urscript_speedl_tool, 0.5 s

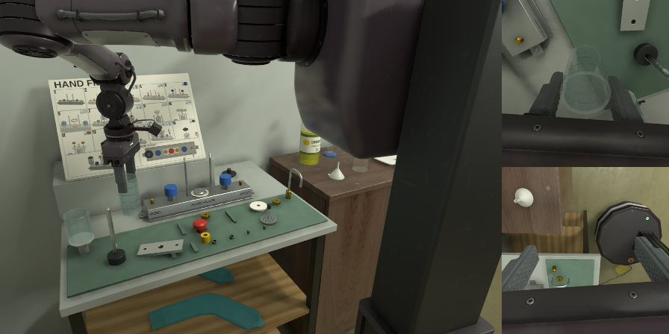R 426 168 1002, 0 100 -1, 54 -1 -84, 110. L -314 371 775, -1 100 1, -5 1 -100, 49. Camera 531, 0 39 92, 100 -1 0

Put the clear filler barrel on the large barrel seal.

speedl(in_tool([0.001, -0.001, 0.001, 0.00, 0.00, 0.00]), a=5) # right
rq_move(0) # right
speedl(in_tool([0.112, -0.149, -0.152, 0.00, 0.00, 0.00]), a=5) # left
rq_move(154) # left
